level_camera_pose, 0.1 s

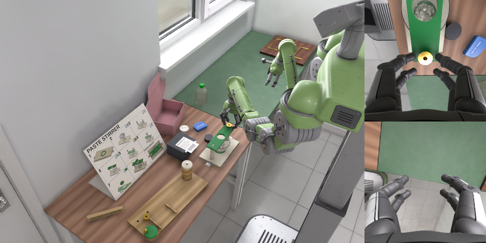R 501 1006 1491, -7 94 33, 28 -30 91, 66, tips 19 -41 147, 18 41 147, -18 41 147, -18 -41 146. L 264 1146 1272, 0 100 0, -80 0 60, 39, tips 19 27 147, 18 -27 147, -18 -27 146, -18 27 146. Base. Camera 1275, 0 67 75, 100 0 0
R625751623493594533528470591066t500500500i500500500m500500500r500500500 L566786568500600500420500560039t500500500i500500500m500500500r500500500 B500500500

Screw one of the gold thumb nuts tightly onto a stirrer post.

R625751623493594534528470591066 L564786569500600500400500509038
